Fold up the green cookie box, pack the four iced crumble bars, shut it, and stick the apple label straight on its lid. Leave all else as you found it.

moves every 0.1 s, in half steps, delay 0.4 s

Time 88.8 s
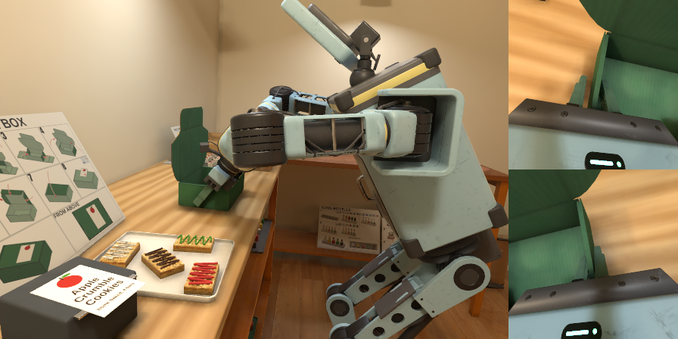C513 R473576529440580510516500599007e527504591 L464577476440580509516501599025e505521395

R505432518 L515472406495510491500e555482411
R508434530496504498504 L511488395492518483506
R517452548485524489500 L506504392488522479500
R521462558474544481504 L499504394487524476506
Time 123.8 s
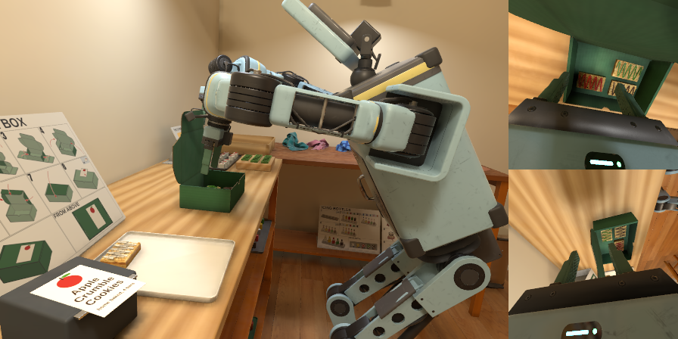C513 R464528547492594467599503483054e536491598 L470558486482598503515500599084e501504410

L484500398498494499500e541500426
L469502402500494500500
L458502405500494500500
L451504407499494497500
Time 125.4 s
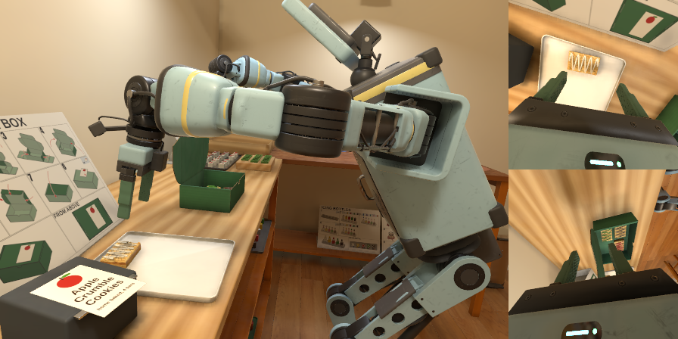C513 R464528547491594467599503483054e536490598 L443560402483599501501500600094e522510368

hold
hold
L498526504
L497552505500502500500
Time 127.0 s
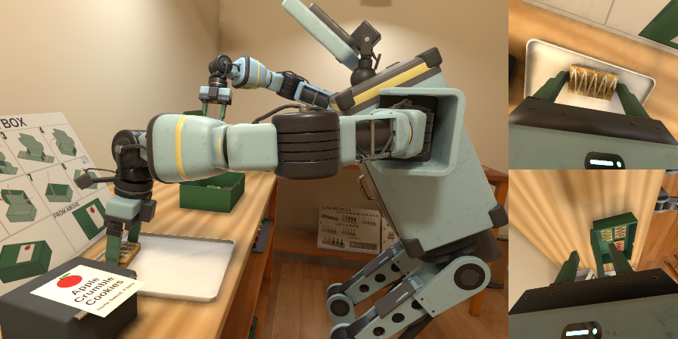C513 R464528547492594467599503483054e536490598 L440583398482598500500500600089e521518369

L500472500
L499436502
L504408506e504462497
L515402525500504500500e504460497
L527418546501506498500e503468499
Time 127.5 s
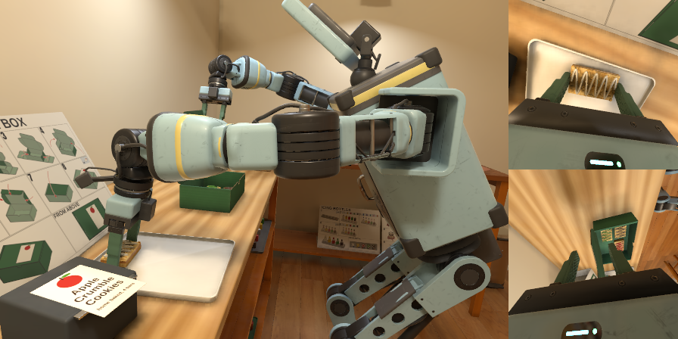C513 R464528547492594467599503483054e536491598 L440581398482598500500500600079e521518369

L540452570501506498500e499478502
L550478587500504500500
L555494594500504500500
L555496596500506500500
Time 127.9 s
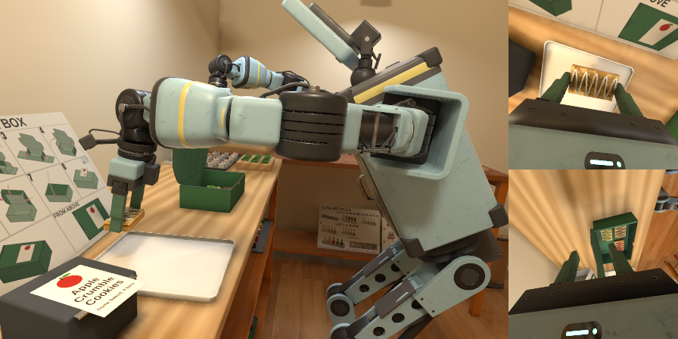C513 R464528547492594467599503483054e536490598 L442563402482598500502500600079e522512368

L553498595500506500500
L553500595501506498500e477488527
L553500595501506498500
L552498597500506500500
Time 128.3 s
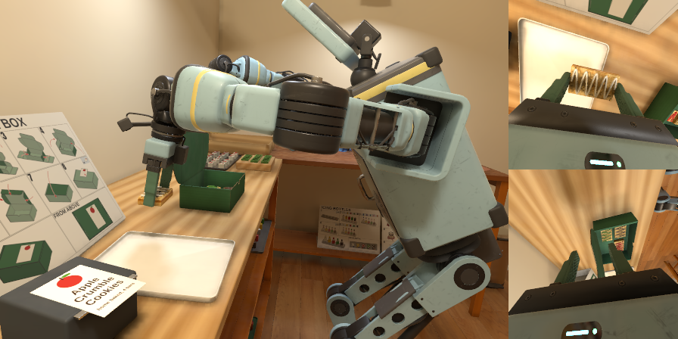C513 R464528547492594467599503483054e536490598 L453558420482598501505500600079e522509369

L544498600500506500500
L531502603e457488564
L512506607501506498500
L496508608
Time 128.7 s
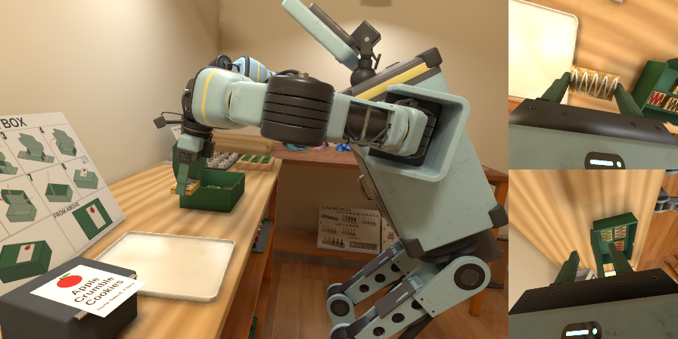C513 R464528547492594467599503483054e536491598 L465558441482598501509500600079e517507374

L485510608500504500500
L479510607500504500500
L479510607e472500604
L480510599e480500594
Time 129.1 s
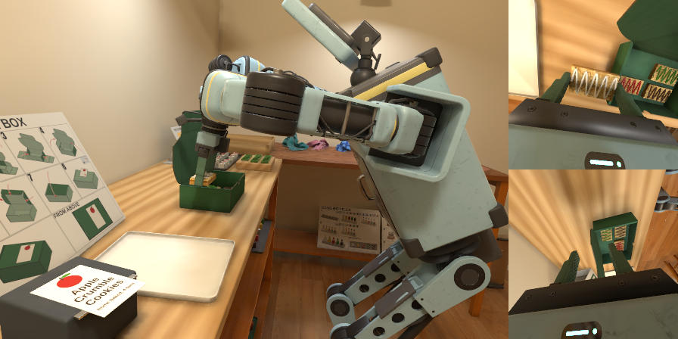C513 R464528547492594467599503483054e536490598 L470559463483598502513500599079e509505387

L487504562
L495506520
hold
L500500496502500501500
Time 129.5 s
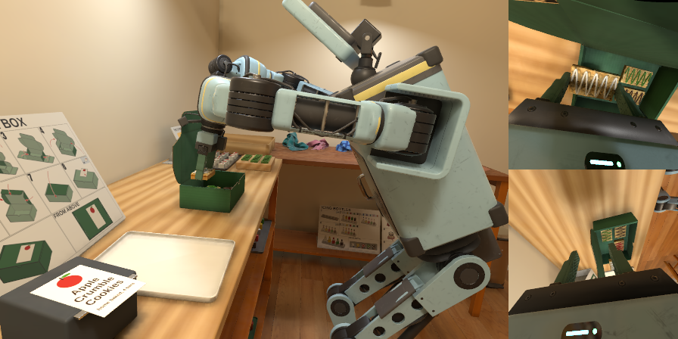C513 R464528547491594467599503483054e536490598 L466561486483599502515501599079e501506409

hold
hold
hold
hold
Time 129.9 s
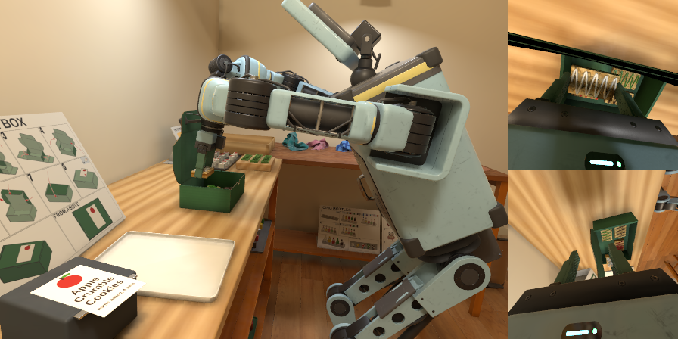C513 R464528546491594467599503483054e536490598 L465561491483599502515500599079e499506417

L499534502
L499566502
L499576502
L498562499
L499544497e499516502
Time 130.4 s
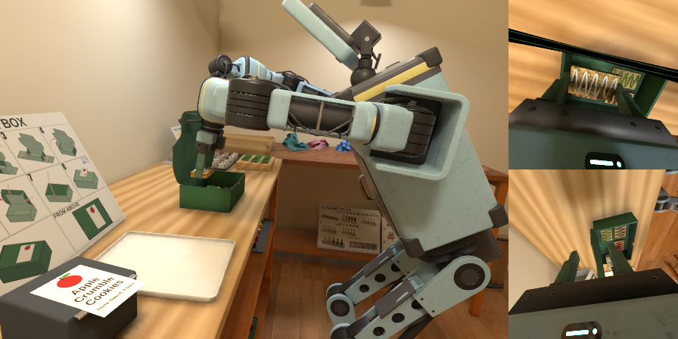C513 R464528547492594467599503483054e536490598 L465562491483598503515500599079e500506416

L499528497
L500520500
L500522500
L500518500
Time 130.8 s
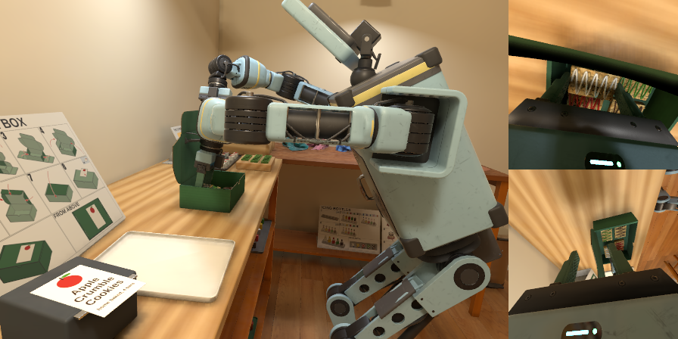C513 R464528547492594467599503483054e536490598 L465577491483599503515500599079e499514417

L500512500500500500505
L500506500
hold
hold
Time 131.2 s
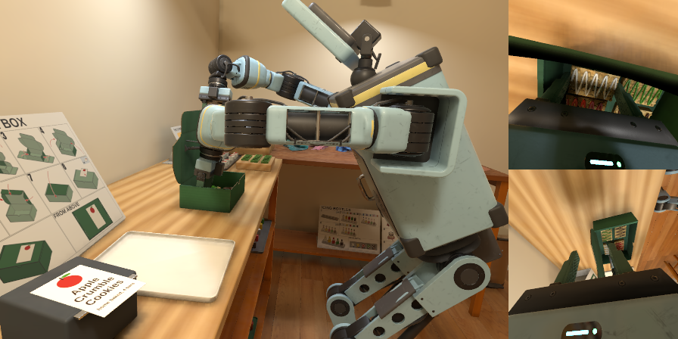C513 R464528547492594467599503483054e536490598 L464582491483598503515500599079e499516417

hold
L500496500
L502490501
L501474503
L500456500
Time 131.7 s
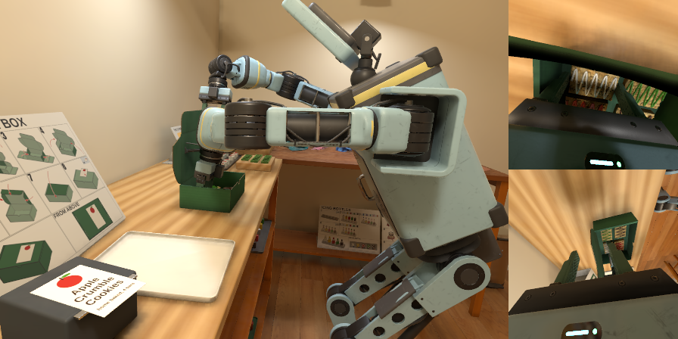C513 R464528547492594467599503483054e536490598 L465583491483598503515500599084e499517417

L500436500
L501424498e502460496
L505418498e503452499
L509418495500502500483e504454495
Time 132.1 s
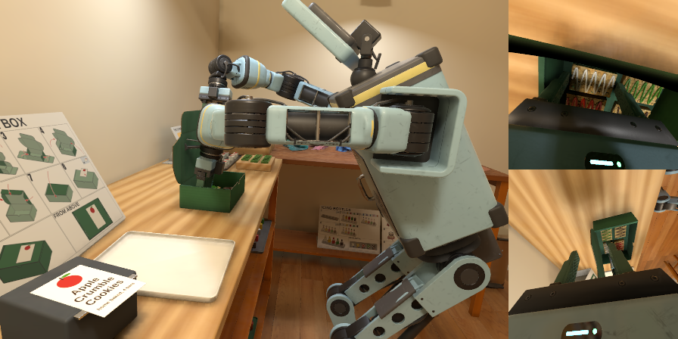C513 R464528547492594467599503483054e536490598 L465579491483598503515500599084e499516417

L518420491497514501500
L525424483493526501469
L532426479490544502500
L535430477489556504480
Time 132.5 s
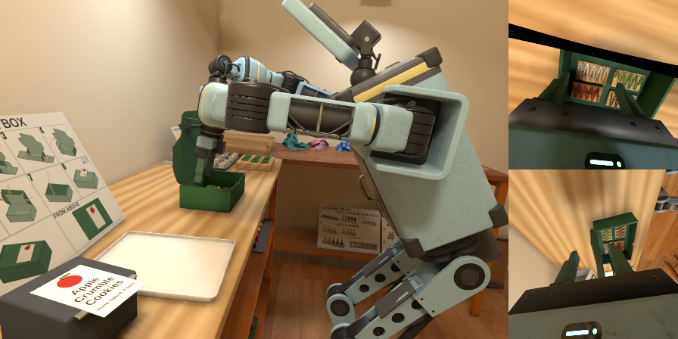C513 R464528547492594467599503483054e536490598 L465563491483598503515500599084e499508416

L529428480487562505500e514458480
L521424488485564504480e514456489
L508420497486564502500e511460505
L497420507488562503480e508464515
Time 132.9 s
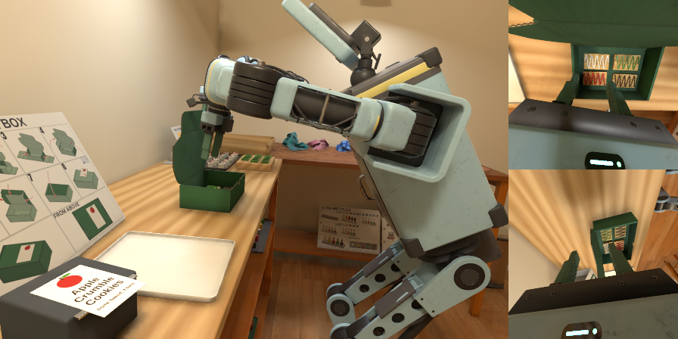C513 R464528547492594467599503483054e536490598 L471546487482598502539505592044e501500413

L487420514488562503500
L481422518487564505500
L472426522487564505500
L463436527487564505500
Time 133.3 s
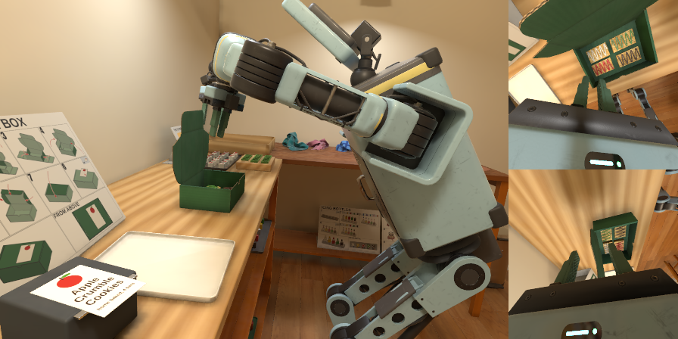C513 R464528547492594467599503483054e536491598 L474530485479598502576515563010e504491410

L448460535487564505500
L435486540489560504500e499496564
L430504542492536503500e500502571
L433510539496514503500e504502572
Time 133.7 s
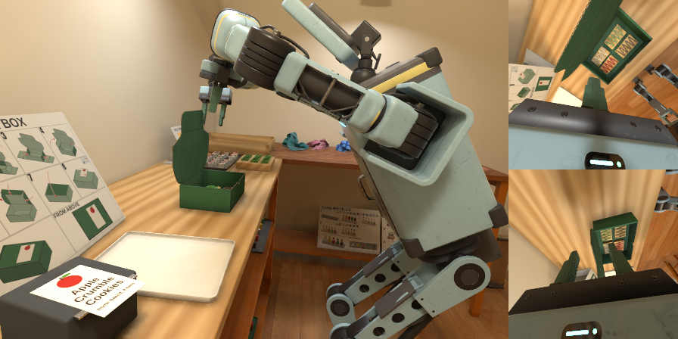C513 R464528547492594467599503483054e536490598 L470513490477597503596522520000e505484417

L457510526e504502548
Le501502516
hold
hold
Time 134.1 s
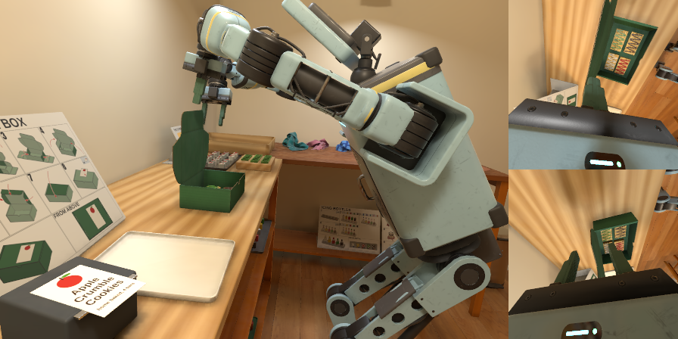C513 R464528547492594467599503483054e536490598 L456510498477597504596523485000e505483431

hold
hold
hold
L501516498
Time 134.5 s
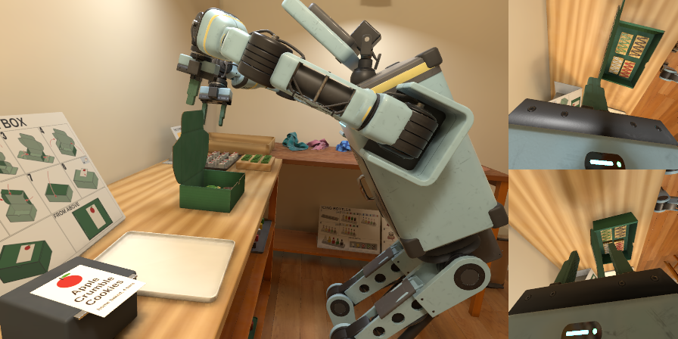C513 R464528546492594467599503483054e536490598 L453511500476597504596524485000e506483437

L501530498
L501528498
L504514497
L511508496
L517508497
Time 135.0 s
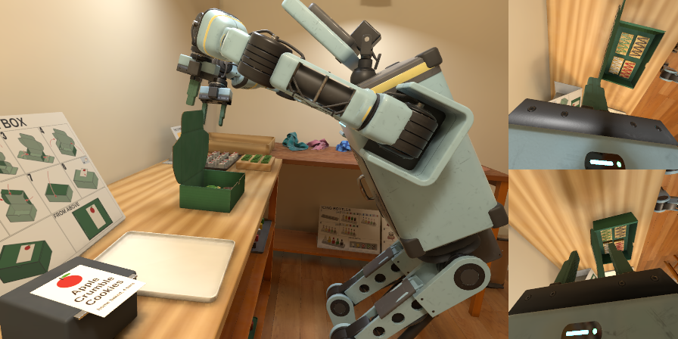C513 R464528547491594467599503483054e536490598 L453512500476597504596524485000e505484436

L522510495
L529514494
L536520493
L539526492
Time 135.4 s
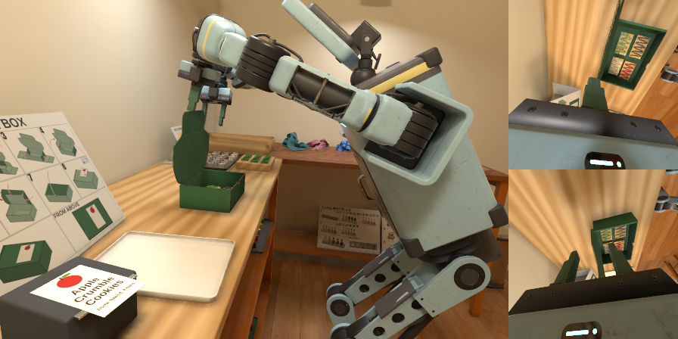C513 R464528547491594467599503483054e536490598 L454515500476597504596525485000e504485434

L538538494
L534546494
L529548494
L525548494e495518478
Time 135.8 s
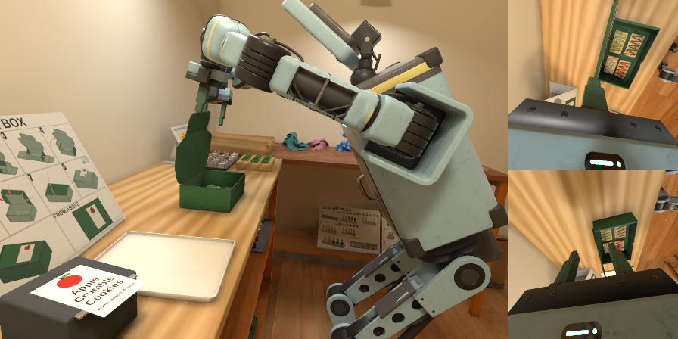C513 R464528547491594467599503483054e536490598 L461516499475597504596525485000e504486429

L517548497e495516487
L508548497e495520487
L501546498e494520493
L498540499
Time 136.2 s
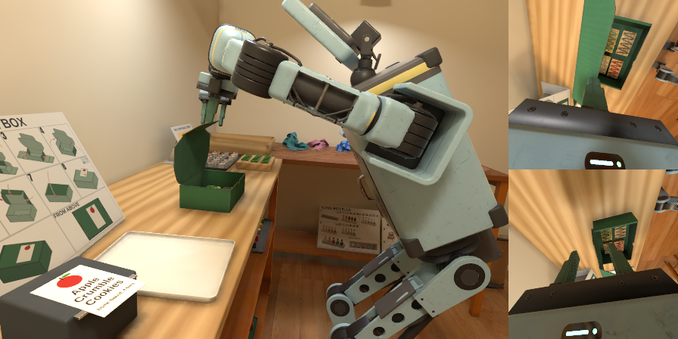C513 R464528547492594467599503483054e536491598 L468524498476597504596525485000e503489423

L493532501
L489520499
L493474497
L498430490
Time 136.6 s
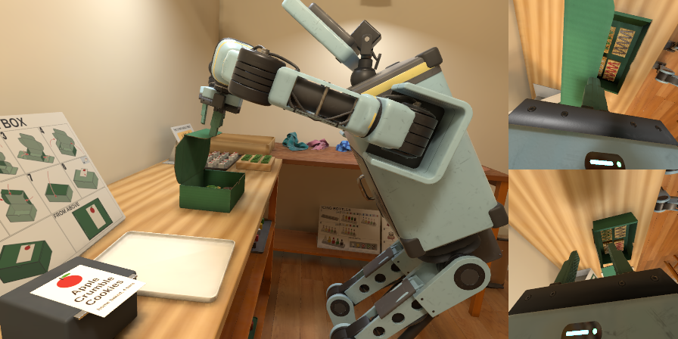C513 R464528547492594467599503483054e536490598 L471534497476597504596524485000e502493421

L500410482507500494500
L494418471514500489511
L479446450518502486500e509492453
L464476435518504484529e507508442
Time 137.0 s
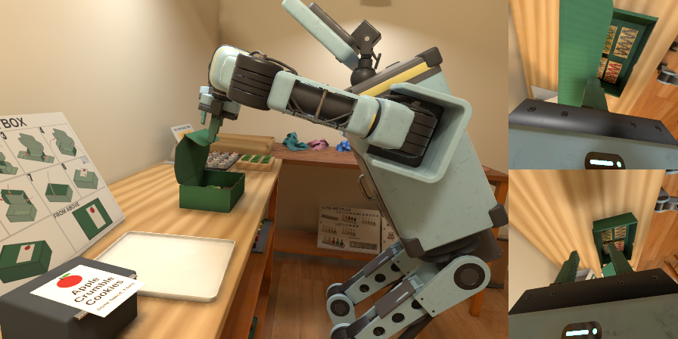C513 R464528547492594467599503483054e536490598 L469536497476597504596524485000e501495421

L455496426519502482500
R499500497 L455506426521502483522
R498504486 L454516428521502483500
R496508471 L453528436520502485511
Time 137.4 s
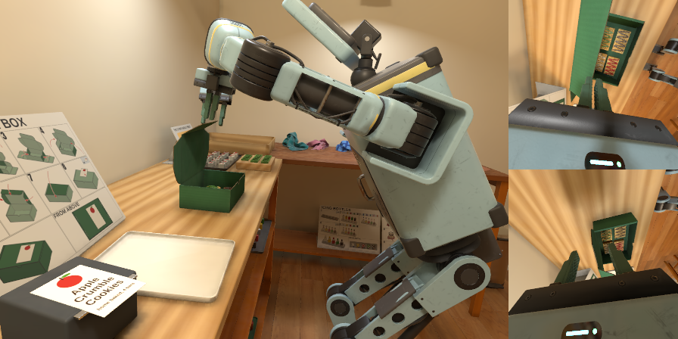C513 R464528547491594467599503483054e536490598 L467519490483598512597519486011e503490415

R493510464 L456554457514502489500
R491510467 L465570481509500491500e495538491
R496508480 L479550497504500495500
hold
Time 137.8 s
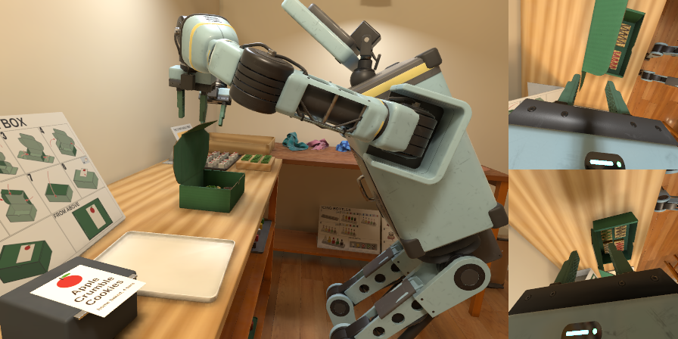C513 R463528545491594467599503483054e535491598 L458520475495596527599509486047e504496403

hold
R500498500
hold
hold
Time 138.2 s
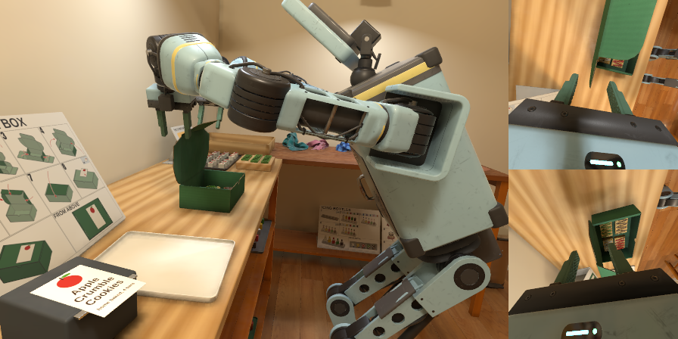C513 R462530539492594467599503483054e533491594 L450531469502594535599503486054e503504400

L500500500
L500500500
R500504500 L500504500
R498520499 L498520499
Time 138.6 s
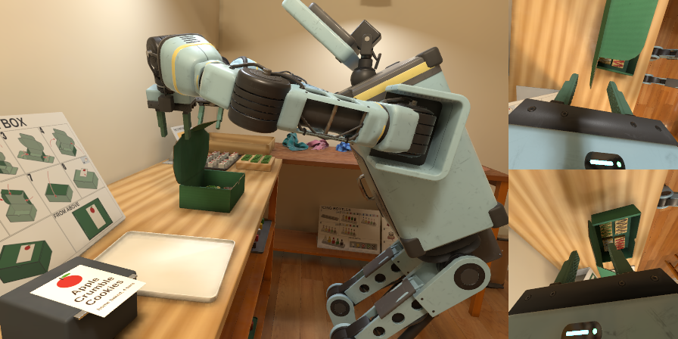C513 R462530539492594467599503483054e533491594 L450531469502594535599503486054e503504400

R497536501501500498495 L497536496499500497496
R497540501 L497540496
R497534501498500499484 L498534499501498498480
R500522500499508497500 L500522500499492497500
R500510500498518495481 L500510500498482495480
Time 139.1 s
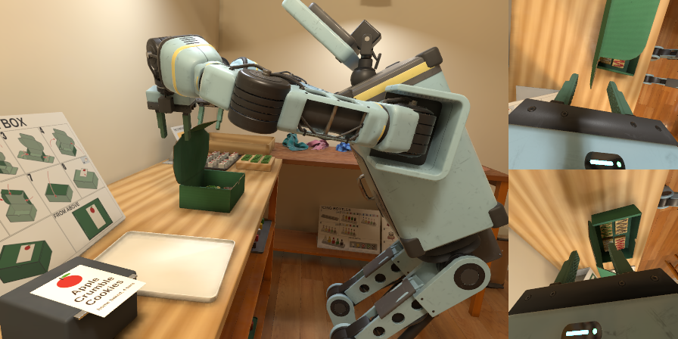C513 R462532539492594467599503483054e533492594 L450533469502594535599503486054e503505400

R502502501498534490500 L502502501499466488500
R504500500497550488489 L504502500500450487489e507494485
R513500495495566491500 L515500500502434490500
R522500490496578498500e533468529 L526500501502422496500
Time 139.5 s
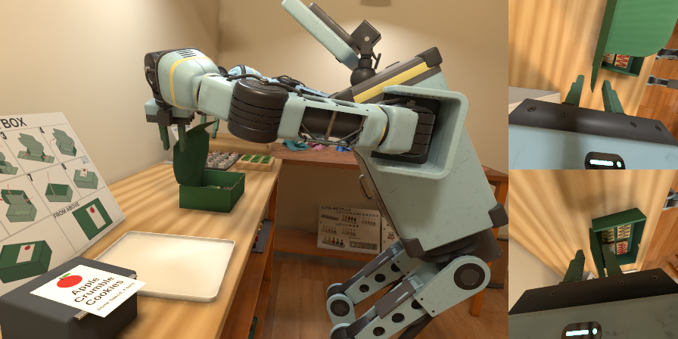C513 R462539539492594467598501481034e532495595 L449540469503594534599501489034e503508399

R526500486497582501500e534452518 L529500505501418498497
R524500482497582501500e526446501 L528500511502418501500
R517500482497582501500e517448488 L521502512503418499505
R516500479498580499500 L520502514503420499500
